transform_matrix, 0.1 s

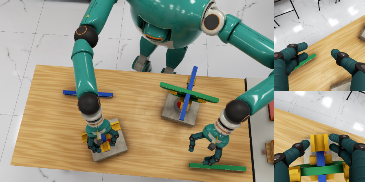R 712 65 195, 32 32 -89, 71 -71 0, 39, tips 0 -28 145, 12 28 146, -12 28 147. L 582 397 240, 57 -11 -81, -18 -98 0, 46, tips 0 32 145, 12 -32 147, -12 -31 147. Base. Camera 786 254 1168, -32 -18 -93, -47 88 -1
right matrix: 0.629 0.707 0.322 0.712 0.633 -0.707 0.316 0.065 0.451 0.005 -0.892 0.195; gripper: 0.039; thumb: 0.000 -0.028 0.145; index: 0.012 0.028 0.146; middle: -0.012 0.028 0.147
left matrix: 0.797 -0.183 0.575 0.582 -0.149 -0.983 -0.106 0.397 0.585 -0.001 -0.811 0.240; gripper: 0.046; thumb: 0.000 0.032 0.145; index: 0.012 -0.032 0.147; middle: -0.012 -0.031 0.147
base: 0.000 0.000 0.000

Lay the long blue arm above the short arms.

right matrix: 0.629 0.708 0.322 0.712 0.633 -0.707 0.317 0.065 0.451 0.005 -0.892 0.195; gripper: 0.046; thumb: 0.000 -0.033 0.145; index: 0.012 0.031 0.146; middle: -0.012 0.031 0.147
left middle: -0.012 -0.031 0.146
